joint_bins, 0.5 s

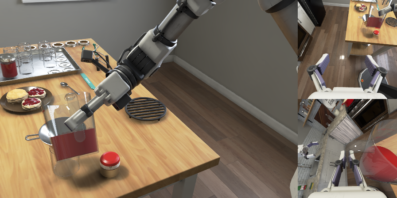R joints 143 -9 110 -70 58 81, 615 -24 1238, 44 81 -39, 49 -58 -65, 9. L joints 165 35 124 45 -12 78, 545 269 1255, 58 -51 -64, -66 -75 0, 96. Torso joints 785. Camera 365 409 1596, 18 -84 -51, -96 -26 8

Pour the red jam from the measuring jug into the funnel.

106 143 105 145 136 177 0 128 128 128 127 128 128 255 128
